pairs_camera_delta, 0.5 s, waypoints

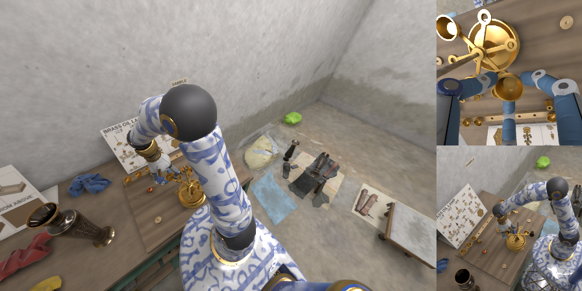R -221 143 680, 17 67 72, -97 1 22, 34, tips 0 -25 146, 21 12 146, -22 12 146. Base. Camera 826, 0 -66 -75

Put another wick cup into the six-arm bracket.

position x=+75 y=+57 z=-29 rotation rx=-0.4 ry=-1.8 rz=-2.3 grip=-15 thumb thumb_x=+0 thumb_y=+8 thumb_z=-3 index index_x=-12 index_y=-6 index_z=-5 middle middle_x=+11 middle_y=-6 middle_z=-4
